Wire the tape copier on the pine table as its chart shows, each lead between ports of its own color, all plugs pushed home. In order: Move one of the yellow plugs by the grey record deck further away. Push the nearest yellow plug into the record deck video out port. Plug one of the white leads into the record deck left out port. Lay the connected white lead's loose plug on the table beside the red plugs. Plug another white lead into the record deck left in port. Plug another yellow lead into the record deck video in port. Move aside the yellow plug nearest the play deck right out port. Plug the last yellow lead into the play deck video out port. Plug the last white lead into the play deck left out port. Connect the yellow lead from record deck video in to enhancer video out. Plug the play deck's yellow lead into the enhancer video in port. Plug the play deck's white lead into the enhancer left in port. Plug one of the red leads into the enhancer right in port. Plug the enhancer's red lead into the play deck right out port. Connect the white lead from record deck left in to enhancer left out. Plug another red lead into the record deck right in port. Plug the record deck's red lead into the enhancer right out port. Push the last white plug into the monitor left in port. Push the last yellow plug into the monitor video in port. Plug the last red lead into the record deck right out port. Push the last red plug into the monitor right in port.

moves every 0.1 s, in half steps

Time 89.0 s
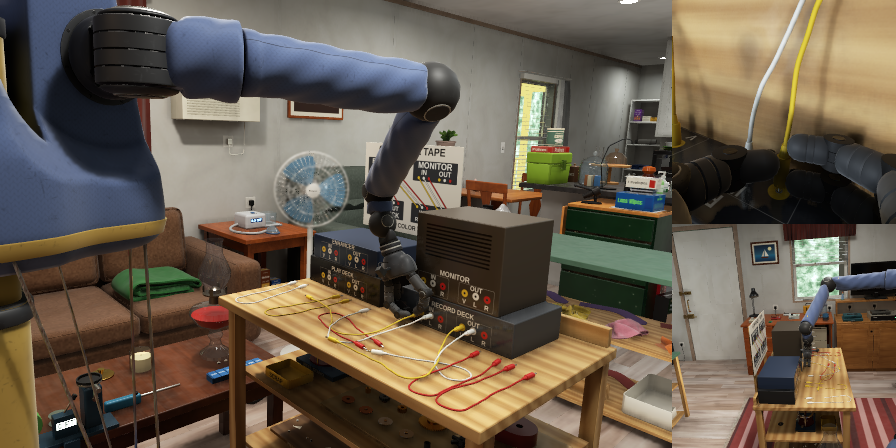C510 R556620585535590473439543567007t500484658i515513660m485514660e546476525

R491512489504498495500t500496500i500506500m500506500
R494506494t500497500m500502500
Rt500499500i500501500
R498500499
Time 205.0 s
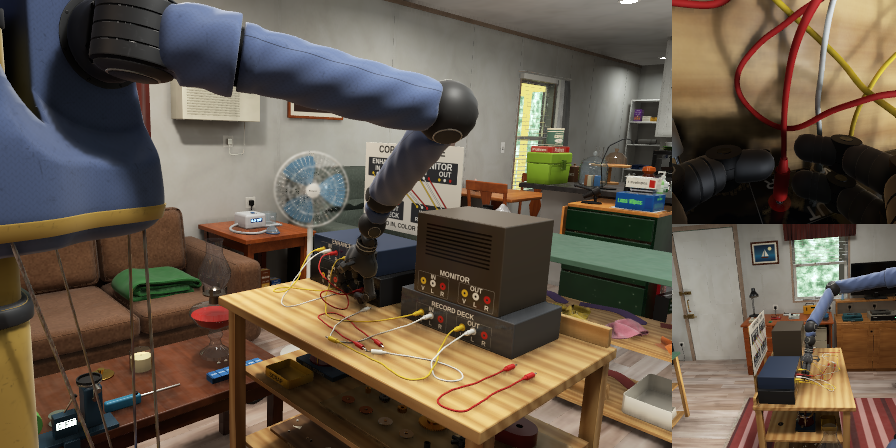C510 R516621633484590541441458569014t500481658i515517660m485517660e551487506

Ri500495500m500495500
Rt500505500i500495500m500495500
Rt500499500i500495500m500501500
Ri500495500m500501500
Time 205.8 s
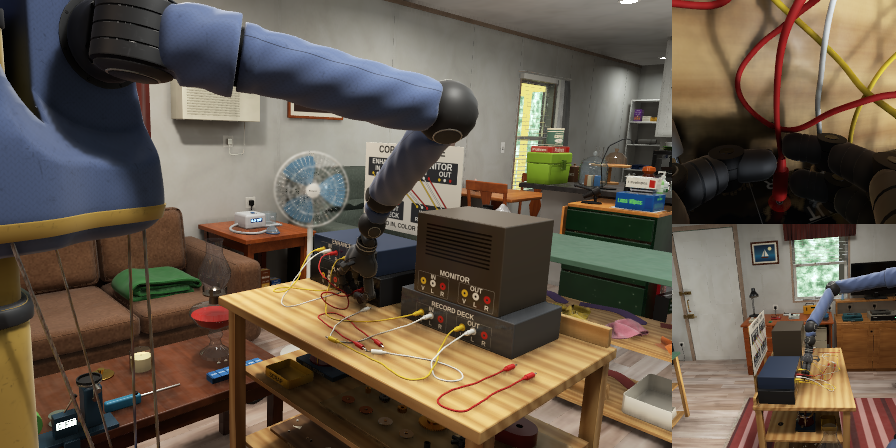C510 R516621633484590541441458569006t500483659i515507661m485515661e551487506

Rt500506497i500496497m500495498
Rt500511494i500492494m500491495
Rt500512493i500491494m500491495
Rt500508496i500494497m500494497
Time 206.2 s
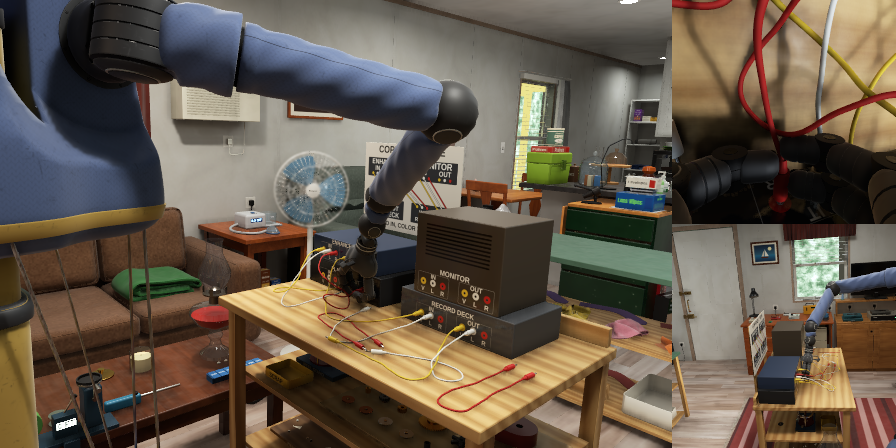C510 R516621633484590541441458569001t500485658i515505659m485513659e551487506

hold
Rt500509496i500494497m500493497
Rt500511494i500492496m500491496
R499500502t500512493i500491495m500490495
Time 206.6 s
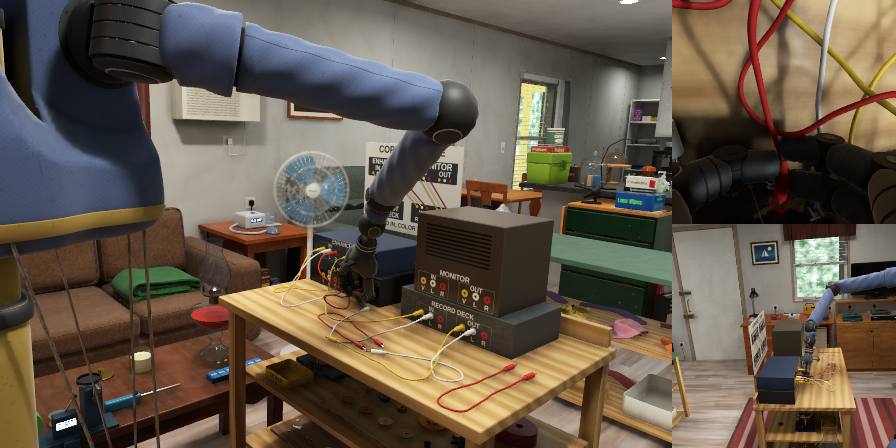C510 R516621633484590541441458569001t500486658i515505659m485513659e551487506

R505498506t500512493
R510496509i500491495
R513496512
R516498515
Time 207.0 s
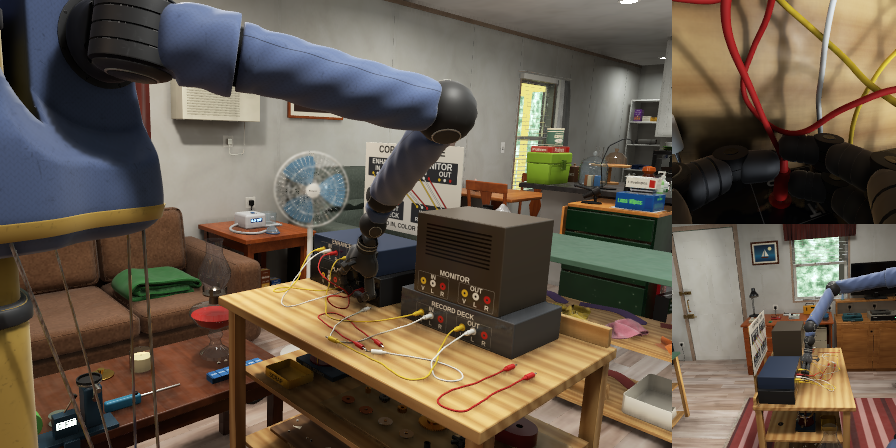C510 R517621633484590541441458569000t500486658i515504659m485513659e551487506

hold
Rt500512493m500489495
hold
hold
R503496503
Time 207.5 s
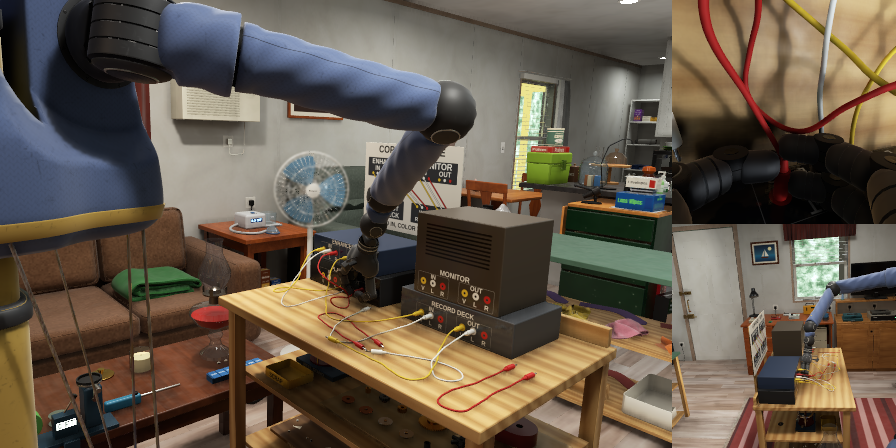C510 R517621634484590541441459569000t500486658i515504659m485513659e551488507

R498496499m500490495
R496498499t500507495i500497497m500494496
Rt500498499i500509500m500502499
Rt500492501i500512501m500508501
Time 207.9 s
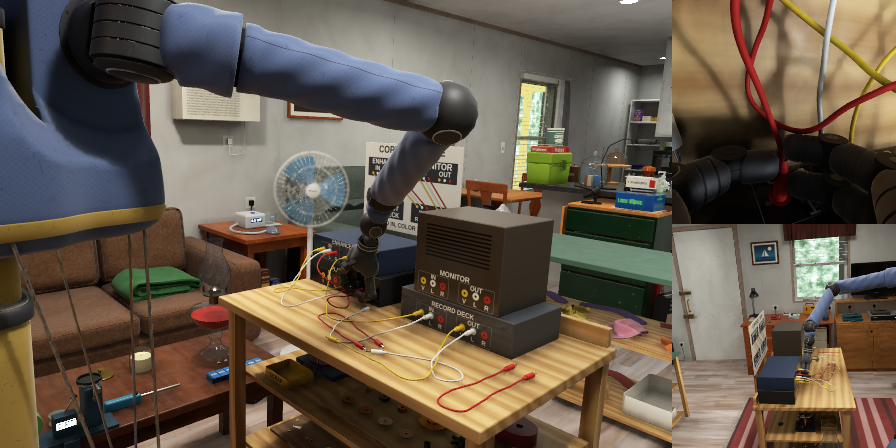C510 R517621634484590541441458569006t500484657i515510659m485514659e551488506

Rt500492501i500515501m500508501
Rt500493501i500511501m500507501
Rt500497501i500506501m500503500
hold
Rt500501500
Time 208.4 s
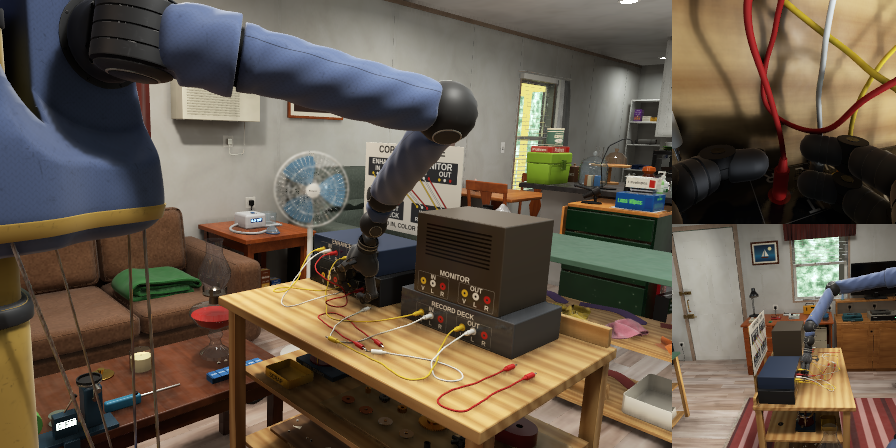C510 R517620634484590541441458569023t500476659i515522660m485522660e551487506

R496500499
R495496496
R492484485
R490466472498500499500
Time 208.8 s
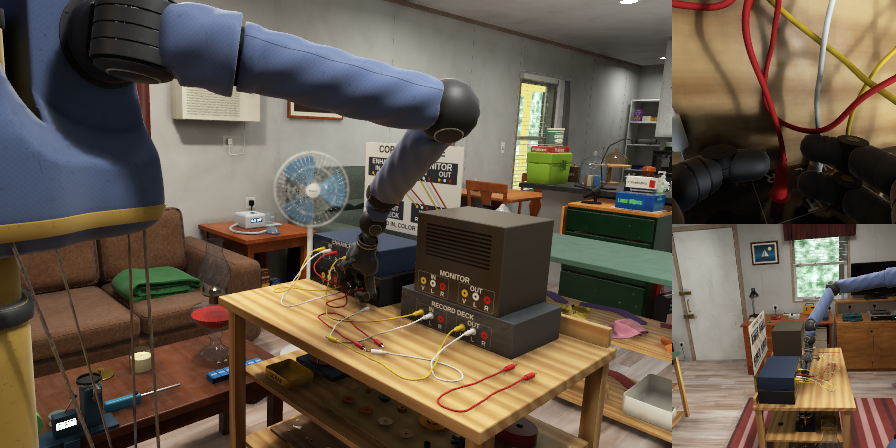C510 R517618631484590541441459569022t500477659i515522660m485522660e552487505

R495448463492496498500e512452483
R504442461485492493500e508438500
R511460464476490489500e499440529
R513486464469488486500
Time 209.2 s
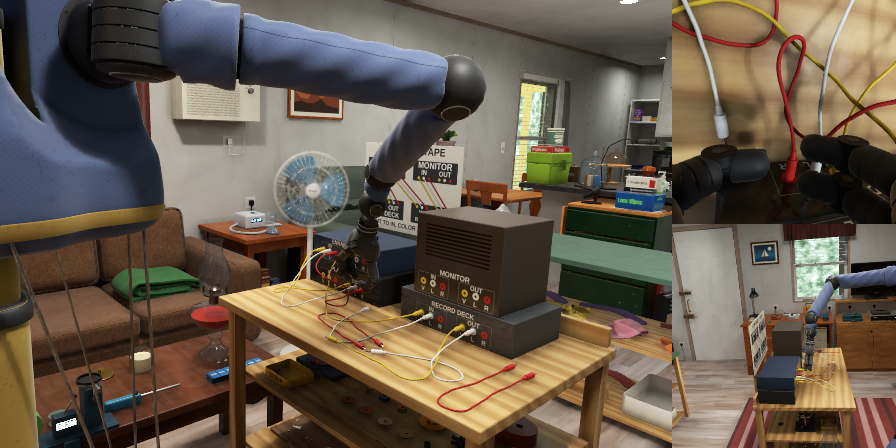C510 R518609623488595529434471570022t500478659i515522660m485522660e553476504

R517498465465488485500
R517504465465488485500
R516526467467488484500
R513548471473490485500
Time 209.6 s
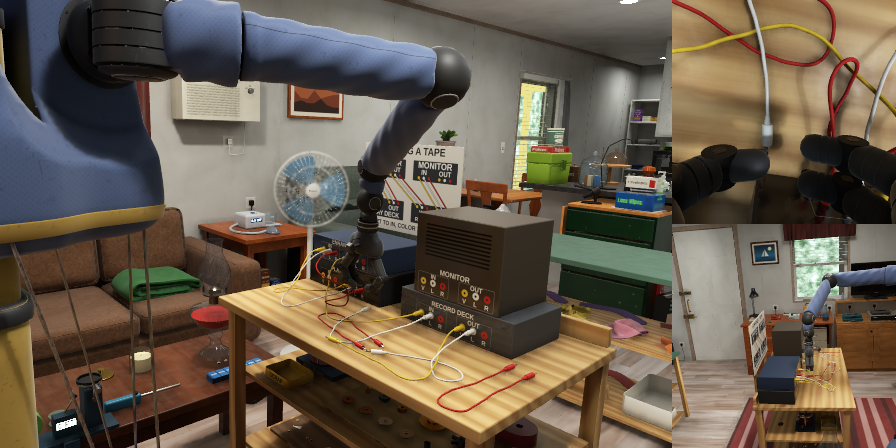C510 R523612615497600506427493568022t500478659i515522660m485522660e549470517

R508556480482494490500e478514556
R504546489489498495500
R499526496
hold
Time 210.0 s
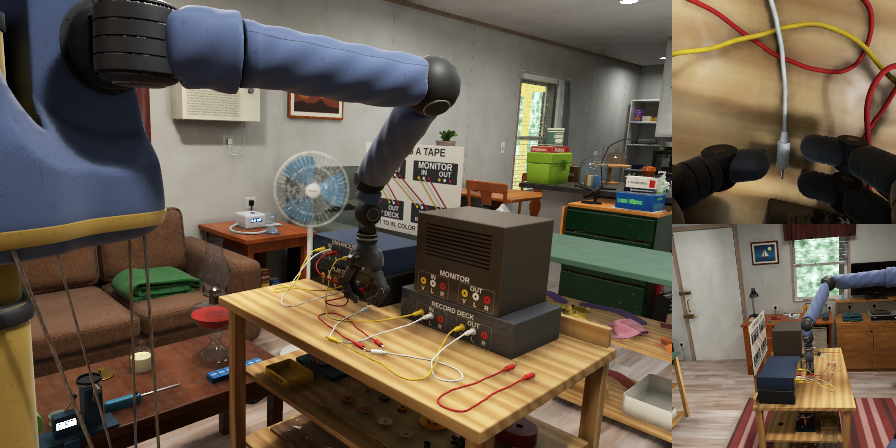C510 R524620613500600500425500567022t500478659i515522660m485522660e546474525

hold
hold
hold
R496506499
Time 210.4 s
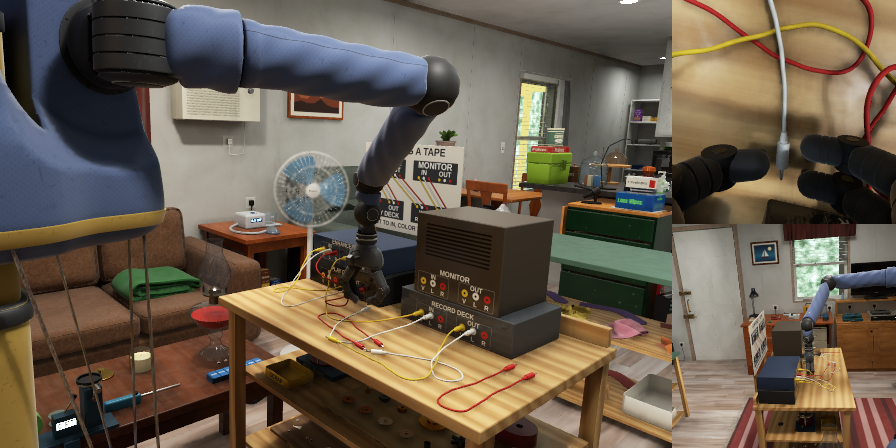C510 R524620613500600500425500567022t500478659i515522660m485522660e546474526

R496510499
R496512499
R496512499
R496512499
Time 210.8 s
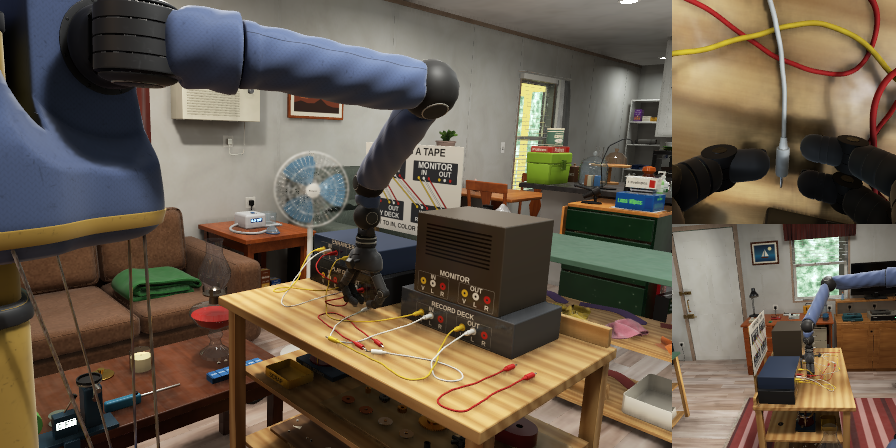C510 R523622613500600500425500567022t500478659i515522660m485522660e546475526

R496510499503500499500
R498510499
R498512499
R498512499
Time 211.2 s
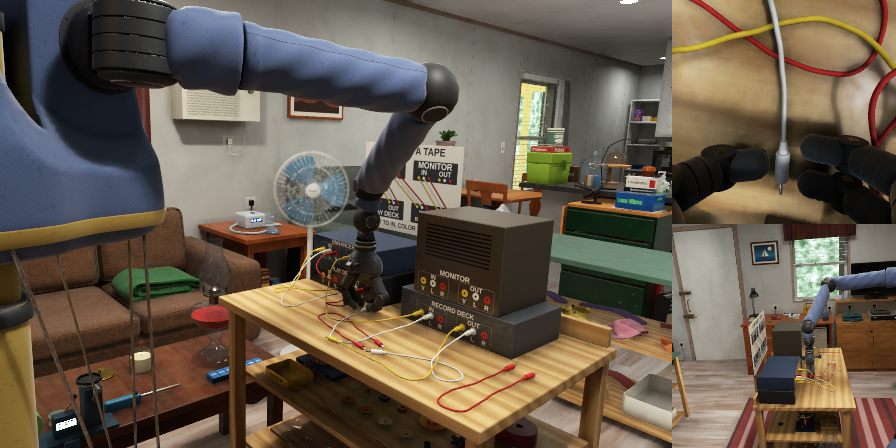C510 R523625613500600501425500567022t500478659i515522660m485522660e546477526

R498512499
R498512499
R496512499
R496512499
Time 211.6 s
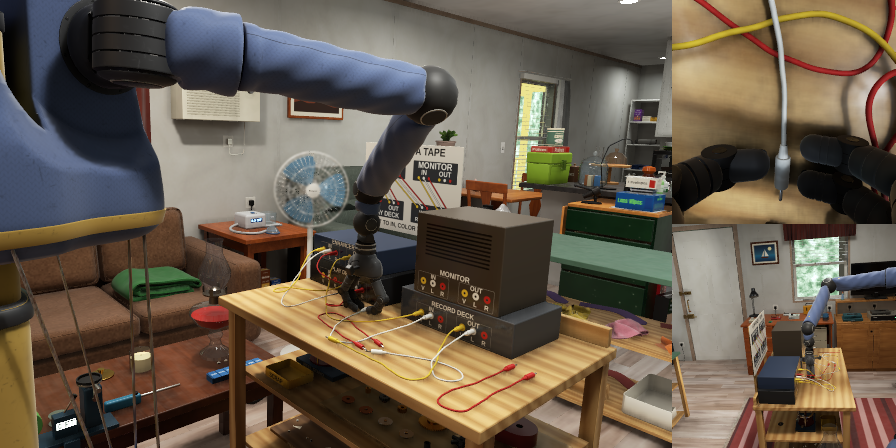C510 R523627613500600501425500567021t500478658i515521660m485522660e546478526

R498500499
Ri500500501m500500501
hold
R496500499
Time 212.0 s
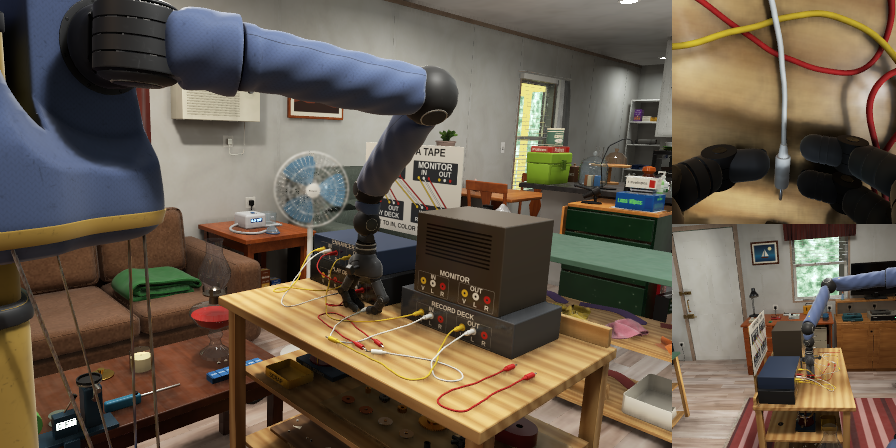C510 R523627613500600501425500567022t500477659i515521660m485522660e546479526

hold
hold
Rt500505500i500495500m500495500
R498498499
Rt500504500i500495500m500494500
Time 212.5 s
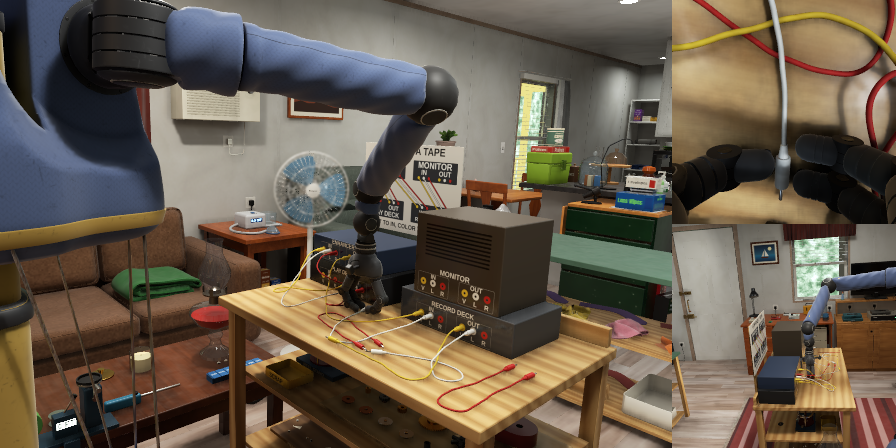C510 R523627613500600501425500567013t500482659i515517660m485517660e546478526

Rt500503500i500495500m500494500
Rt500503500i500495500m500495500
Rt500503500i500495500m500494500
Rt500499500i500495500m500498500
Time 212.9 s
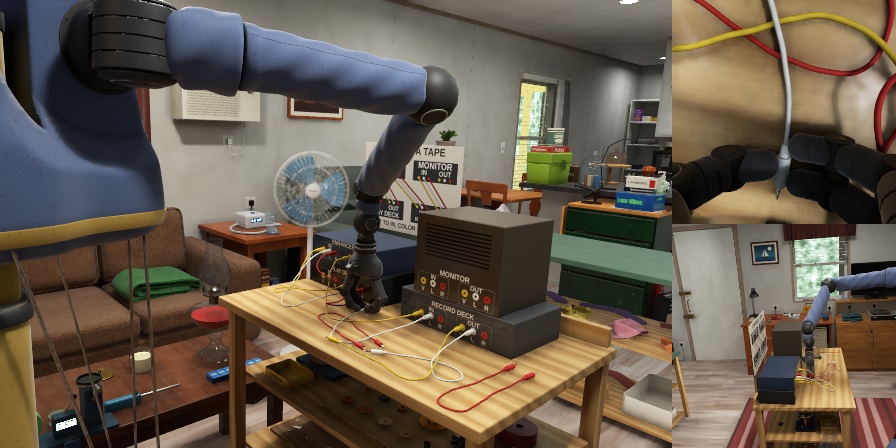C510 R523626613500600501425500567006t500484659i515512660m485512661e546478526

Ri500495500m500500499
Rt500501499i500499499m500498499
Rt500504498i500499498m500496498
Rt500505498
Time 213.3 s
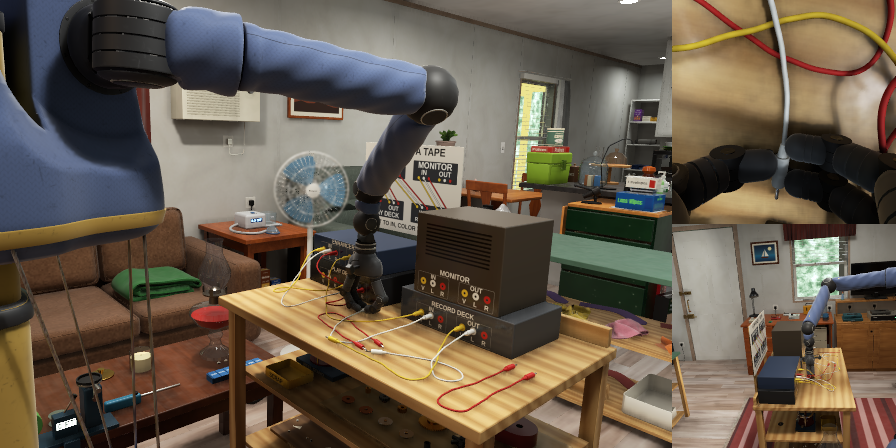C510 R523627613500600501425500567004t500484659i515510660m485511660e546478526

hold
hold
R496484501
R496462501
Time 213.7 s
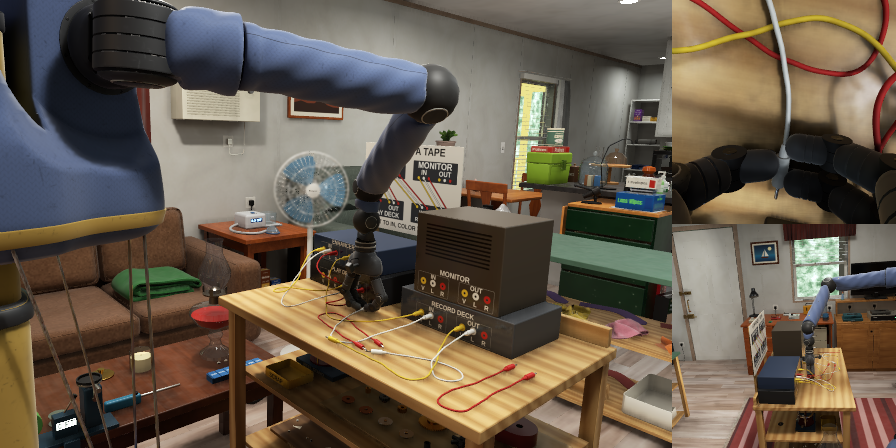C510 R523625613500600501425500567004t500485658i515510659m485511660e546478525

R495436503i500498499
R494416505t500504498m500496498
R493400508499500502500i500497499e507436490
R490392512501502503500e507432485
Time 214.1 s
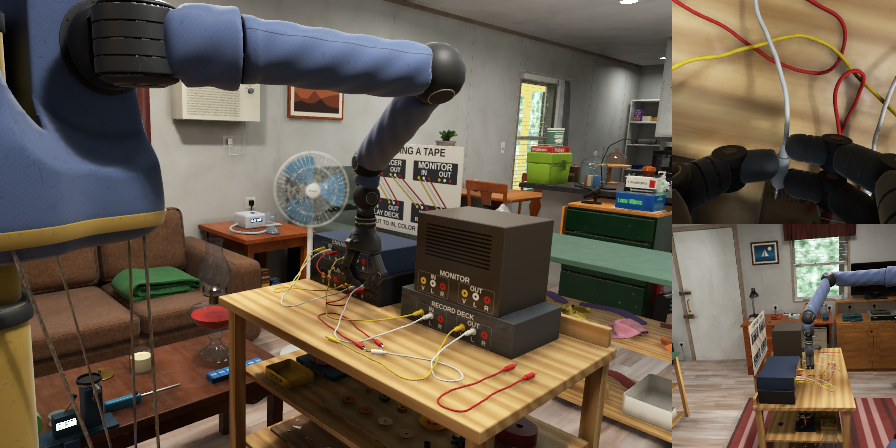C510 R523608614500600501425499567003t500485659i515510659m485511660e548468522

R485392516505502506500t500505497i500496498m500495498e506438481
R480402525507502511500e508452475
R471438539516506517500t500506497i500496498m500494498e511486470
R461476551522508524500
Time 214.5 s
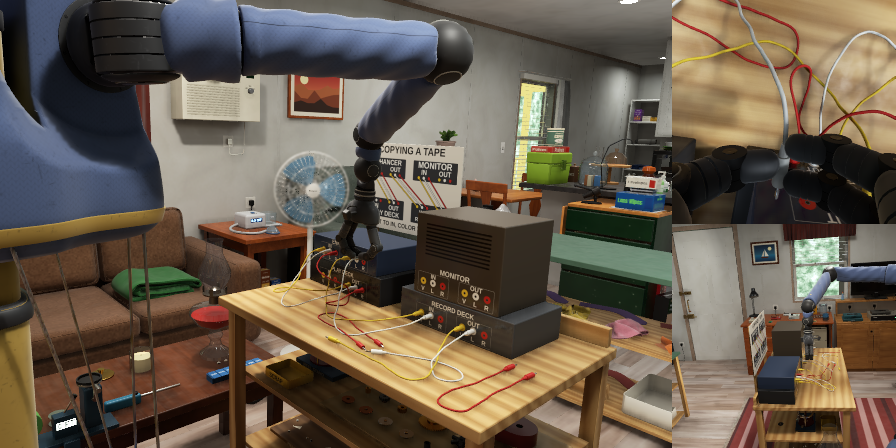C510 R517588621491599511428486569003t500485659i515510660m485510660e550459516

R459496558528508525500t500508496i500495498m500493497
R459508558528510525500
R466516556526508523500t500509495i500494497m500492496
R474530551521506521500
